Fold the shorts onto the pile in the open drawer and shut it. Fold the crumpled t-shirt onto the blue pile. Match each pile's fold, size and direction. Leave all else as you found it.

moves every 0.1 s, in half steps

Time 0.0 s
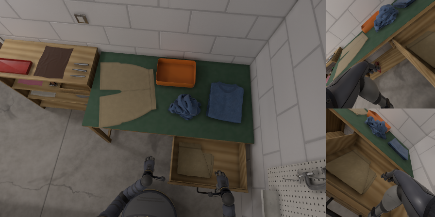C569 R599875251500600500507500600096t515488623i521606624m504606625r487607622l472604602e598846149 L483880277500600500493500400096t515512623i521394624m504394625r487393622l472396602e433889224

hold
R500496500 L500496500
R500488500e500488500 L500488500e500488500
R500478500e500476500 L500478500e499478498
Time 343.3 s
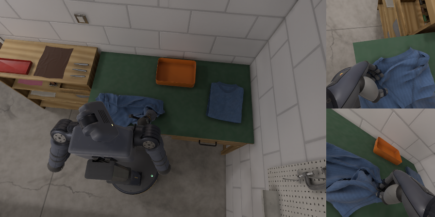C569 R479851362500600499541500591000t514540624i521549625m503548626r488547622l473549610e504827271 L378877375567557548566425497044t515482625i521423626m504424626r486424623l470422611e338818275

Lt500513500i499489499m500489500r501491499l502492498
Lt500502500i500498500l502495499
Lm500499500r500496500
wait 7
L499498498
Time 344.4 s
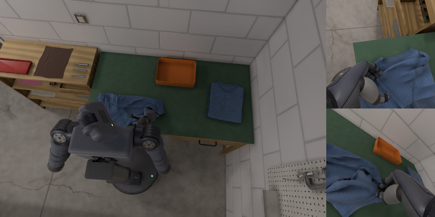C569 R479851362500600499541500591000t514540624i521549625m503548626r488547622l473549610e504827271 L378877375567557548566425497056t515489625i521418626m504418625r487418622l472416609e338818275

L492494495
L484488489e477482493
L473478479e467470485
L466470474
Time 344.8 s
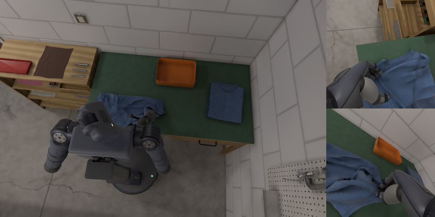C569 R479851362500600499541501591000t514540624i521549625m503548626r488547622l473549610e504827271 L376875373566557548566425497056t515489625i521418626m504418625r487418622l472416609e333814273

L469462479499504503500
L476454487500510507500
R500500500 L488454500501518513500
L498456513503524517500
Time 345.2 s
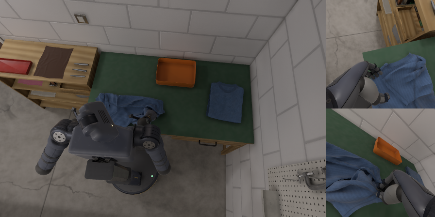C569 R479851362500600500541500591000t514540624i521549625m503548626r488547622l473549610e504827271 L370865369567561543570429492056t515489625i521418626m504418625r487418622l472416609e326807272

L501458521502526520500
L502460527502526520500e462498553
L505462532502528520500e464500561
L504462535502528520500e469500565
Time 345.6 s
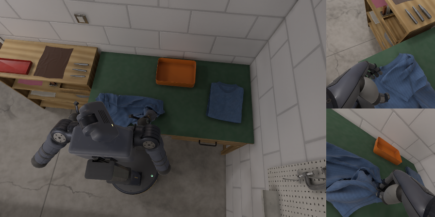C569 R479851362500600499541500591000t514540624i521549625m503548626r488547622l473549610e504827271 L370857374564570531576440475056t515489625i521418626m504418625r487418622l473416609e318807283

L504462537502526520500e473500568
L505464539502526520500e477502570
L506466541502526520500e482502571
L506466541502526520500
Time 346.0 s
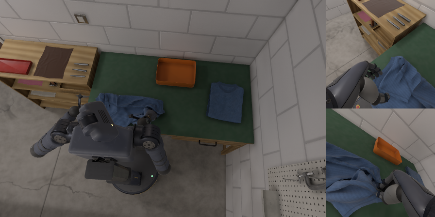C569 R479851362500600499541500591000t514540624i521549625m503548626r488547622l473549610e504827271 L371849382558579520578453459056t515488625i521418626m504418625r487418622l473416609e313807298

L505468539503526521500
L504470537502526520500
L504472537502526520500
L506472536502526520500
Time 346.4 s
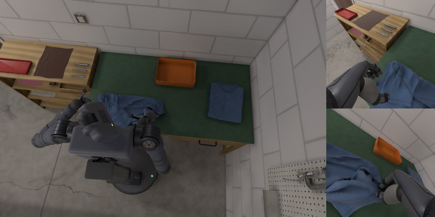C569 R479851362500600499541500591000t514540624i521549625m503548626r488547622l473549610e504827271 L371843389550586512575464444056t515489625i521418626m504418625r487418622l473416609e312807313

L507474535502526520500
L511474533502526520500
L513476534502526520500
L514476536504526519500
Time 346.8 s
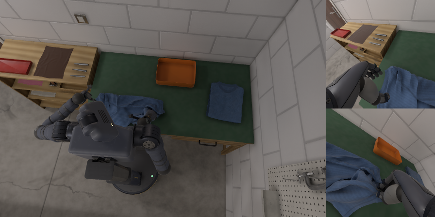C569 R479851362500600499541500591000t514540624i521549625m503548626r488547622l473549610e504827271 L373838397537593505567477429056t515489625i521418626m504418625r487418622l473416609e313807325

L514476536504526519500
L514478536502526520500
L517480536502526520500
L520480537502526520500
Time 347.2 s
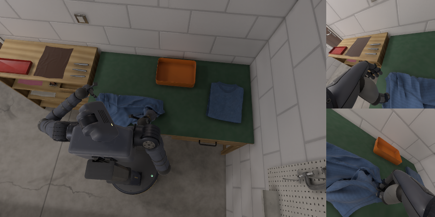C569 R479851362500600499541500591000t514540624i521549625m503548626r488547622l473549610e504827271 L376832406522598500552489415056t515489625i521418626m504418625r487418622l473416609e317806337

L520480537502526520500
L520482537502526520500
L518486534503524517500
L518488529502520515500
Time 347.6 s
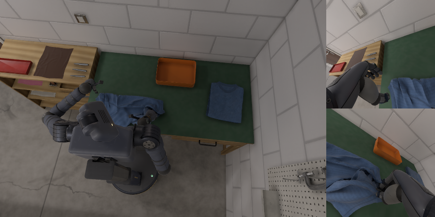C569 R479851362500600499541500591000t514540624i521549625m503548626r488547622l473549610e504827271 L379829413508600499537496407056t515488625i521418626m504418625r487418622l473416609e321805347

L513492522503516512500
L508494514502510508500
L504498507502506503500
hold
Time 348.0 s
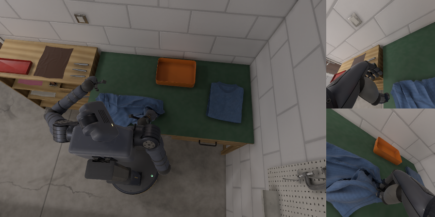C569 R479851362500600499541500591000t514540624i521549625m503548626r488547622l473549610e504827271 L381827417500600500527500404056t515489625i521418626m504418625r487418622l473416609e323804351

hold
hold
hold
L500498500 B499500495
B497500484
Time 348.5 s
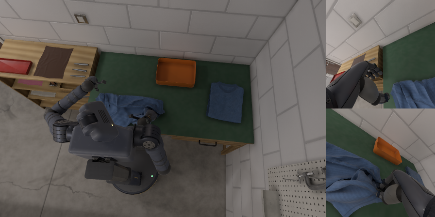C569 R479851362500600499541501591000t514540624i521549625m503548626r488547622l473549610e504827270 L382828418500600500527500404056t515489625i521418626m504418625r487418622l473416609e323804351

B495500471
B494500460
L503500498 B492500451
R502500499i496473485 L503500501 B490501442
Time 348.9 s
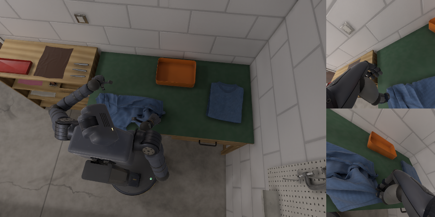C569 R486851353500600499551501586000t514540624i521550625m503548626r488547622l473549610e501827259 L396827419500600500515500401056t515488625i521418626m504418625r487418622l473416609e331804360

B489501434
R501498497 L502498499 B489501429
B488501427
R502500499 B487501425
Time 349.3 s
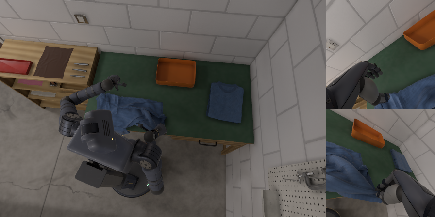C569 R498851334500600499568501573000t515540624i522550625m503547626r488547622l473549610e492827240 L424827419500600500494500400056t515488625i521418626m504418625r487418622l473416609e348804375

B487501425
B488501427
B489501432
B490501438
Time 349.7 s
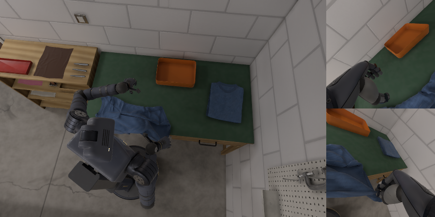C569 R505851312500600500583500556000t515541624i522550625m503547626r488547622l473549610e478826221 L452827411500600500472500404056t515489625i521418626m504418625r487418622l473416609e368804386

B491501446
B493501455
L497500499 B494500465
B496500476
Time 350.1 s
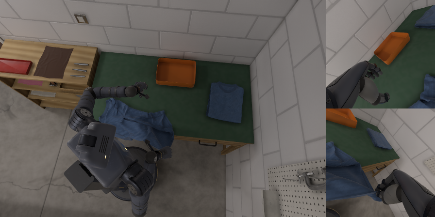C569 R507851297500600500590500543000t515541624i522550625m503547626r488547622l473549610e467826211 L469827403500600500458500409056t515489625i521418626m504418625r487418622l473416609e382804390

B498500488
R499500503 L498500504
hold
hold
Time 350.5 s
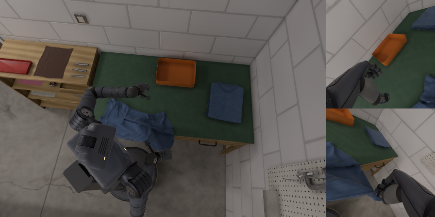C569 R507851296500600500591500541000t515541624i522550625m503547626r488547622l473549610e466827210 L471827402500600500456500410056t515489625i521418626m504418625r487418622l473416609e383804391

hold
L501500497
hold
hold
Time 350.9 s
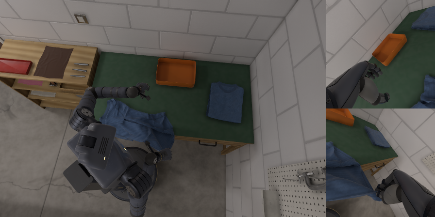C569 R507851296500600500591500541000t515541624i522550625m503547626r488547622l473549610e466827210 L471827402500600500456500410056t515489625i521418626m504418625r487418622l473416609e383804391

hold
hold
hold
hold
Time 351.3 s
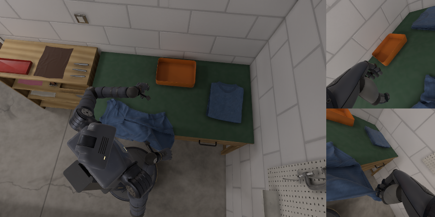C569 R507851296500600500591500541000t515541624i522550625m503547626r488547622l473549610e466827210 L471827402500600500456500410056t515489625i521418626m504418625r487418622l473416609e383804390

hold
hold
hold
hold
